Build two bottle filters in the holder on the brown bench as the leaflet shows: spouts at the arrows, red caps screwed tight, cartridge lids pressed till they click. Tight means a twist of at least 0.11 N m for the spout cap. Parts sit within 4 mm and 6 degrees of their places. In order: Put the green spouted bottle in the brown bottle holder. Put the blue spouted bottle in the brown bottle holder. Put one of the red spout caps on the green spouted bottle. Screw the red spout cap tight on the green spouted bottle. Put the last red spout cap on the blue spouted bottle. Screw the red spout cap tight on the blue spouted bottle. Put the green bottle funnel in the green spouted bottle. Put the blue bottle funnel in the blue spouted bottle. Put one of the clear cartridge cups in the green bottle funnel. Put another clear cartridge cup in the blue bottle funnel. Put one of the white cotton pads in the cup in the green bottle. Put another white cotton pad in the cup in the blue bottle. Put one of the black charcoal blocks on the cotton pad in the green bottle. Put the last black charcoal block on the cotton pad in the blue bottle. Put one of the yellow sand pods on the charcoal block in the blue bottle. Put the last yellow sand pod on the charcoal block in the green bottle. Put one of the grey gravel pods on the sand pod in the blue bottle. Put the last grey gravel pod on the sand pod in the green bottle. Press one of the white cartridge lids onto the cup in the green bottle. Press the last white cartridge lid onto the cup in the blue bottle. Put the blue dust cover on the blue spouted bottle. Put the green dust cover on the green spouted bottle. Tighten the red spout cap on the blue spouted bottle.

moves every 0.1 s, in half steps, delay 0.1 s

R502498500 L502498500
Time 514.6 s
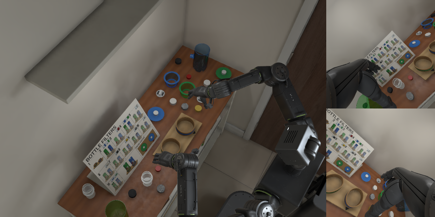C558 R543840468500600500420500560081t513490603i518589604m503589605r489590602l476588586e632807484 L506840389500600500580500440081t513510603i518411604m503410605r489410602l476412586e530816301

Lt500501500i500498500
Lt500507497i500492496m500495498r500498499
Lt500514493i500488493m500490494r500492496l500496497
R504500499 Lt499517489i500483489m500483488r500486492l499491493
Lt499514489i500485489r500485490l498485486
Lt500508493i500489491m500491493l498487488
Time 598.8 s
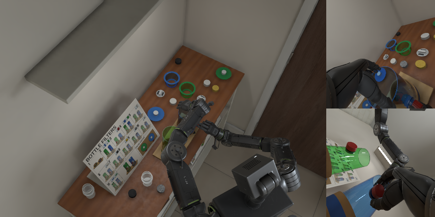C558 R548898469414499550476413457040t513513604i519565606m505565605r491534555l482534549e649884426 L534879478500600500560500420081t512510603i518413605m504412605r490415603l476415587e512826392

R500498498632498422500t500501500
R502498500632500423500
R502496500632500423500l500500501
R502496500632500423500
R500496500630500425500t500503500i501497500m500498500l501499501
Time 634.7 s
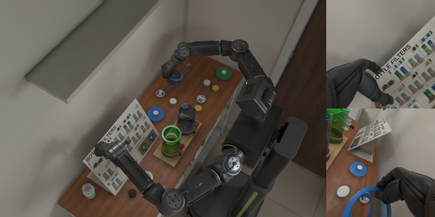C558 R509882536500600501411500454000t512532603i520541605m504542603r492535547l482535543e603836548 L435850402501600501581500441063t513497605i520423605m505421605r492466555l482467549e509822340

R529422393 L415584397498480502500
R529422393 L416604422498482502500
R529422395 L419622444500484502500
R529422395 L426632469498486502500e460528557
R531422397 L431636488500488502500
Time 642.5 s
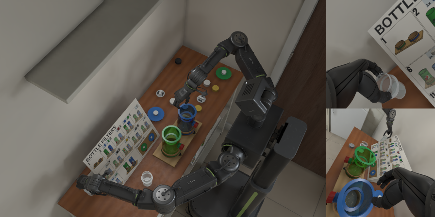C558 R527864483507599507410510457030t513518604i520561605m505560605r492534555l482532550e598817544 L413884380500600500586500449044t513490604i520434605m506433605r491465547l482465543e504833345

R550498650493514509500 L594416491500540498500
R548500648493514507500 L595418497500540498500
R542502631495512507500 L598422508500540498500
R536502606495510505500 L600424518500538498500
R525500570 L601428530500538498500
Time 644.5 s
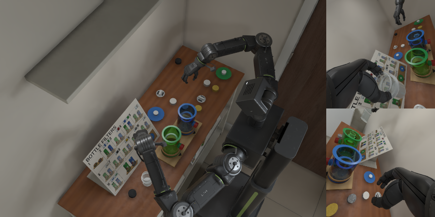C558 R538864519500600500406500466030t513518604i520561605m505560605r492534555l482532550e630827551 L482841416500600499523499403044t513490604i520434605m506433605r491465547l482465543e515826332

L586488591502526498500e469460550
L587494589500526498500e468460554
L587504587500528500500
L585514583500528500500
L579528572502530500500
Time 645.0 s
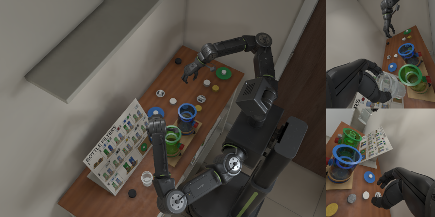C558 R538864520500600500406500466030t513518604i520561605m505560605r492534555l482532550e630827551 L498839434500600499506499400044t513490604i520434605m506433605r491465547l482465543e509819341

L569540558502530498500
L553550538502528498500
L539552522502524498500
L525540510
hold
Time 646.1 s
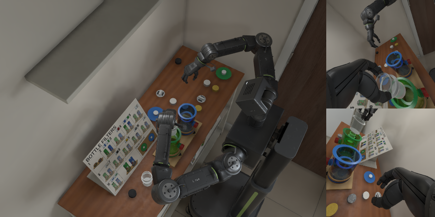C558 R538864520500600500406500466030t513518604i520561605m505560605r492534555l482532550e630827551 L511849445500600500484500401044t513490604i520434605m506433605r491465547l482465543e503819350

Re500494500
R501498496 L501500496
Li500505500r500499499
hold
hold
hold
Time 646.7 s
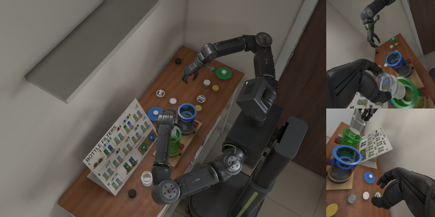C558 R538864519500600500406500466030t513518604i520561605m505560605r492534555l482532550e630826550 L511849445500600500484500401044t513490604i520433605m506433605r491464547l482465543e503819349

L504510499
L505524497
L505542497
L505556497
L503568496
L503576496e499524494
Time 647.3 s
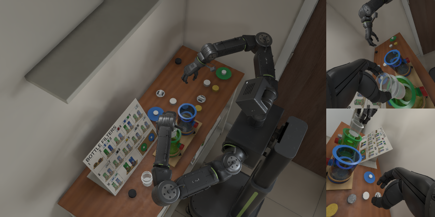C558 R538864519500600500406500466030t513518604i520561605m505560605r492534555l482532550e630826550 L511853445500600500484500401044t513490604i520433605m506433605r491464547l482465543e503821349

L502576498e498520498
L502574498
L502566498
L502558498
L502544498
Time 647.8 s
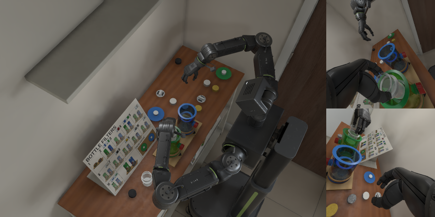C558 R538864519500600500406500466030t513518604i520561605m505560605r492534555l482532550e630827550 L511868445500600500484500401044t513490604i520433605m506433605r491464547l482465543e503825348

L502530498t501490499i500504500m499505499
L502516498t500497500i500501500m500502500
Lt500501500i500499500m500499500
Lt500501500i500499500
Lt500502500i500498500m500498500
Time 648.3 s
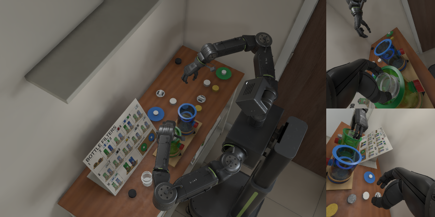C558 R538864519500600500406500466030t513518604i520561605m505560605r492534555l482532550e630827550 L512875444500600500484500401046t513491604i520433606m506433606r491464547l482465543e503828348

Lt500502500i500497500m500498500
Lt500504500i500496500m500496500
Lt500502500r500501502l500501502
Lr500502505l500501504
Lr500501504
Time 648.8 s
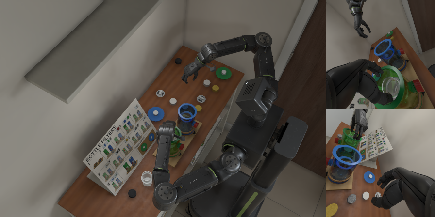C558 R538864519500600500406500466030t513518604i520561605m505560605r492534555l482532550e630827550 L512875444500600500484500401054t513495604i521428606m506428605r491465547l482466543e503828348

Ll500501503
Lr500500502l501501502
Ll501500501
hold
Lr500500501
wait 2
L502486498
L500468498t500502500i499497500m500497500r500500501l500500501
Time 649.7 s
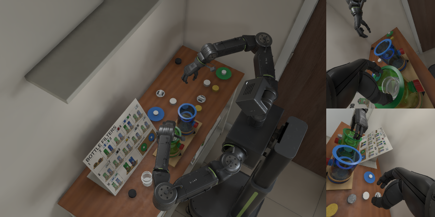C558 R538864519500600500406500466030t513518604i520561605m505560605r492534555l482532550e630827550 L512875444500600500484500401054t513495604i521428606m506428605r492466553l482467548e503828348

L497446494500504500500t500506500i499492500m500492500
L488430486500510500500t500506500r500500502l500500501
L470432470500516500500l500500501
L446446450500520500500
L421474430500526500500
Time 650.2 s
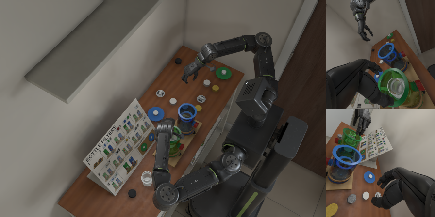C558 R538864519500600499406500466030t513518604i520561605m505560605r492534555l482532550e630827550 L510866443500600500480500402068t513500604i520420606m506420605r492466555l482467549e504826346

L399502415500528500500
L392534406500532500500e524522461
L395560400500532500500
L414580395500530502500
L431592387500526502500
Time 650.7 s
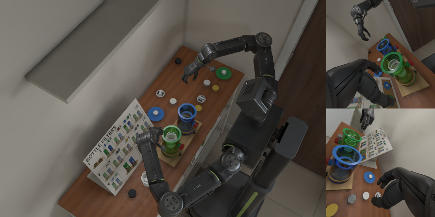C558 R538864519500600500406500466030t513518604i520561605m505560605r492534555l482532550e630827550 L492867428500600500462500407069t513501604i520420606m506420605r492466555l482467550e508829339

L450598380500522502500
L465598378500518502500
L475586388498512500500
L485572407498510500500
R502500500 L492546438
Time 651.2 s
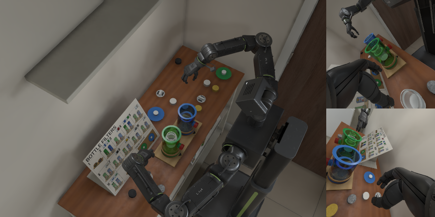C558 R538864519500600500406500466030t513518604i520561605m505560605r492534555l482532550e630827550 L481884406500600501449501414069t513501604i520420606m506420605r492466555l482467550e515835331

hold
L500508486
hold
L502500498
hold
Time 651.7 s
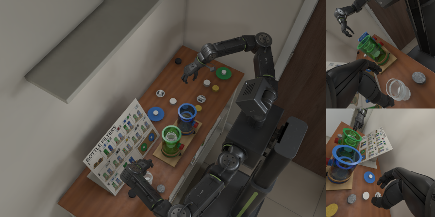C558 R538864519500600500406500466030t513518604i520561605m505560605r492534555l482532550e630827550 L480890398500600501447501415069t513501604i520420606m506420605r492466555l482467550e517836328

hold
hold
hold
L502498502
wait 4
L502510498
L502522498500500502500t500497500i500501500m500503500
L502538498i500504500m500504500
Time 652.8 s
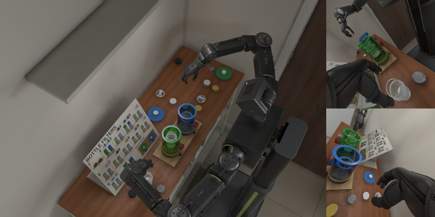C558 R538864519500600500406500466030t513518604i520561605m505560605r492534555l482532550e630827550 L480891398500600500447500415069t513501604i520420606m506420605r492466555l482467550e517836329

L502550498t500499500i500499500m499500500
L502554500t500494500i500502500m500502500r500500499
L502554500t500499500m500501500r500501500
L502544500t500497500i500501500r500501500
L502532500t500502500i500501500r500500501
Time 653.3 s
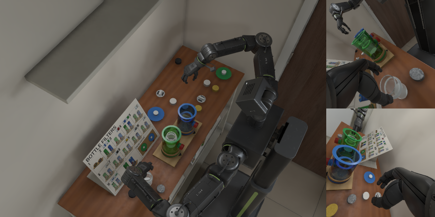C558 R538864519500600500406500466030t513518604i520561605m505560605r492534555l482532550e630827550 L480900398500600500447500415061t513496604i519423606m505423605r492466555l482467550e516838330

L502518498t500501500
hold
L502502498
Lt500497500i500501500m500503500
Lt500495500i500503500m500505500
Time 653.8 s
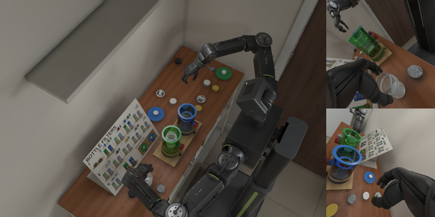C558 R538864519500600500406500466030t513518604i520561605m505560605r492534555l482532550e630827550 L480904398499600500447500415061t513497605i519423606m505424605r492466556l482467550e516839330

Li500503500m500505500
Lt500495500i500504500m500505500
Lt500496500i500503500m500505500
Lt500496500i500504500m500505500
Lt500496500i501504500m500505500
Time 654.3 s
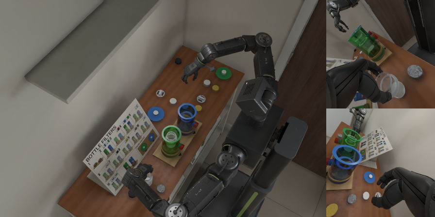C558 R538864519500600500406500466030t513518604i520561605m505560605r492534555l482532550e630827550 L480904398499600500447500415048t513490605i519428606m505431605r492466556l482467550e516839330

Lt500501500i501504500m500500499
L502496500i500504500
L502480500i500505500m500499500
L502460500t500496500i500501500m500502500
L502442500t500490500i500502500m500504500r500500498l500500499
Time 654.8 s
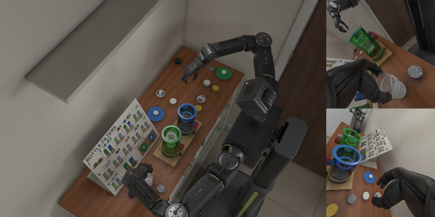C558 R538864519500600500406500466030t513518604i520561605m505560605r492534555l482532550e630827550 L480903398499600500447500415048t513492605i520433606m505432605r492466556l482467550e516838330

L502430500t501485499i499503499m500506499l500500498
L504436501i499505499m500506499r500500497l501500498
L502446500i499507499m500507499l501499498
Lr500500498l501499498
L502482498r500500498
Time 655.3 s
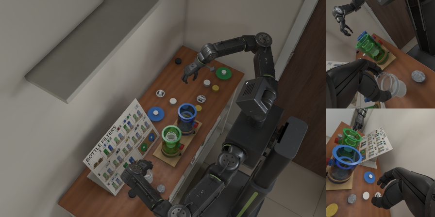C558 R538864519500600500406500466030t513518604i520561605m505560605r492534555l482532550e630827550 L480892398499600500447500415044t513489605i520432605m505433605r492466553l482466547e517837329

Lt500488498r500500498l500500498
hold
L502498500r500500498l500500498
hold
Lr500500498l500500498
Rt500497501i500504501m500497498
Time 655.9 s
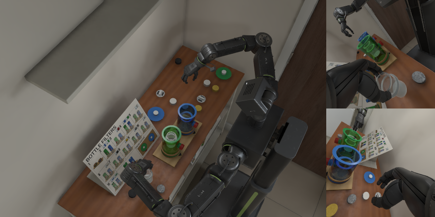C558 R538864519500600500406500466030t513518604i520561605m505560605r492534555l482532550e630827550 L480890398499600500447500415044t513489604i520432605m505433605r492466549l482466544e517837328

Rt500488502i498514502m499486489
Rt500479500i497521500m500478474 Lr500499499l500499499
Rt500476498i496522497m500481467
Ri495515496m501490472
Ri496508498
Rt500497499i497503499 Lr499499499
